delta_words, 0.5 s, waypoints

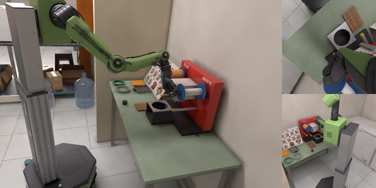R 231 509 1078, 53 40 -75, -13 91 39, 26, tips 15 18 124, 16 73 125, 7 45 62, -10 43 56. Base. Camera 775, 3 44 90, 100 -8 0

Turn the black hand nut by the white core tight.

R right 0 tipaway 0 open 10t500493500i499508500m500499509r500497509 B500500500
